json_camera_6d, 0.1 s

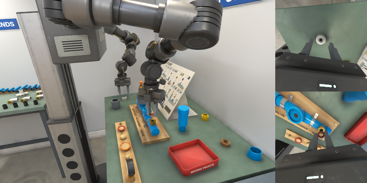R 69 103 717, 6 92 38, 86 15 -49, 23. L -102 17 1137, 6 92 38, 99 -3 -10, 53. Base. Camera 491, -6 -92 -38
{"right": {"position": [0.069, 0.103, 0.717], "rotation": [0.512, -0.360, 0.780, 0.857, 0.147, -0.494], "gripper": 0.023}, "left": {"position": [-0.102, 0.017, 1.137], "rotation": [0.086, -0.385, 0.919, 0.994, -0.026, -0.104], "gripper": 0.053}, "base": [0.000, 0.000, 0.000]}

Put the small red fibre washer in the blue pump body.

{"right": {"position": [0.071, 0.119, 0.723], "rotation": [0.512, -0.359, 0.780, 0.856, 0.148, -0.495], "gripper": 0.020}, "left": {"position": [-0.101, 0.018, 1.137], "rotation": [0.086, -0.386, 0.919, 0.994, -0.026, -0.104], "gripper": 0.053}, "base": [0.000, 0.000, 0.000]}
